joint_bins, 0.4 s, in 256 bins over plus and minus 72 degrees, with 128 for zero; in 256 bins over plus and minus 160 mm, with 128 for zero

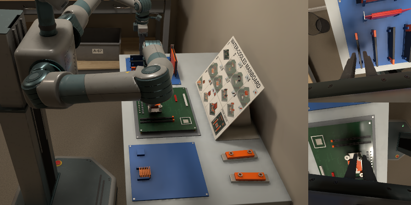R joints 109 22 -102 122 -77 77 -165, 456 -38 934, 0 0 -100, -99 15 0, 16. L joints 114 82 -107 132 97 -93 56, 403 425 922, 0 0 -100, 10 -99 0, 23. Torso joints 618. Base. Camera 444 -1229 1863, 2 79 -61, 100 0 4

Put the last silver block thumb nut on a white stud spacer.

126 128 128 128 126 128 124 20 128 128 128 128 128 128 128 46 128 128 128 128
